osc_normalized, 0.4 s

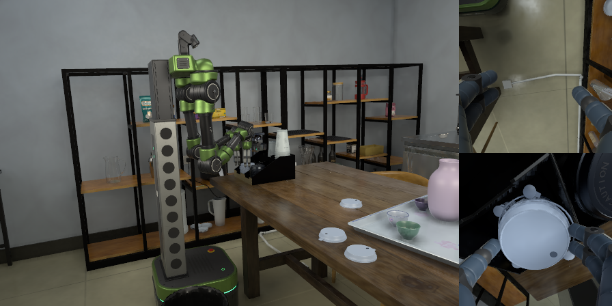R 382 -7 853, 0 0 -100, -42 -91 0, 80, tips 0 -51 146, 12 46 147, -12 47 147. L 444 390 784, 0 0 -100, 17 98 0, 88, tips 0 53 146, 12 -52 147, -12 -52 147. Base. Camera -363 -1942 1276, 31 94 -17, 95 -32 -5

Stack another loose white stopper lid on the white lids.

[0.075, -0.220, 0.331, 0.000, 0.001, -0.122, -0.55, 0.000, -0.038, 0.000, 0.000, 0.055, 0.000, 0.000, 0.051, 0.000, 0.000, 0.000, 0.000, 0.000, 0.000, 0.000, -0.41, 0.000, 0.000, 0.000, 0.000, 0.000, 0.000, 0.000, 0.000, 0.000, 0.000, 0.000, 0.000]
